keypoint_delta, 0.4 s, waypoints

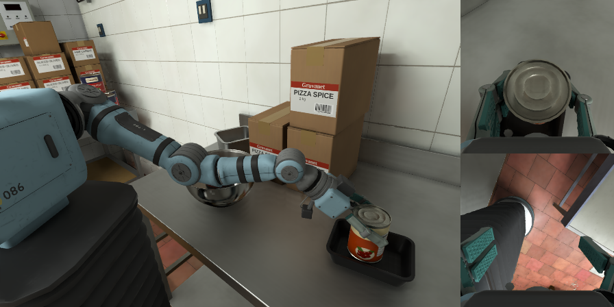R -285 267 68, 0 100 0, -23 0 -97, 120. L 281 413 421, 76 61 -21, -27 0 -96, 72. Camera 521, -4 44 90, 100 9 0

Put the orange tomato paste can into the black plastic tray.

R499500500501501500501501500 L500526503503500509497500489
